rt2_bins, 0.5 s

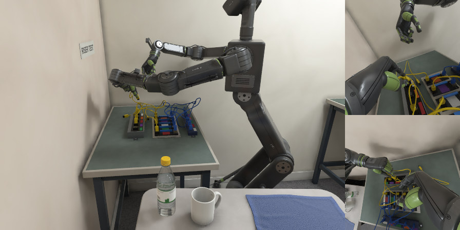R 556 -2 290, -52 66 -54, 82 20 -54, 28, tips 15 26 124, 24 68 126, 6 69 126, -10 40 66, -21 39 59. L 600 120 196, -23 -42 -88, -43 85 -30, 1, tips 15 -35 125, 16 -57 126, 7 -45 63, -10 -42 56, -22 -42 51. Base. Camera 13 1293 553, 28 -89 -35, -95 -30 -1

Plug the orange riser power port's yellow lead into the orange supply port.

0 128 127 129 128 128 128 181 128 128 128 128 128 128 128 128 128 128 128 128 128 128 128 149 132 84 197 102 121 255 128 128 128 128 128 128 128 128 128 128 128 128 128 128 128 128 128 128
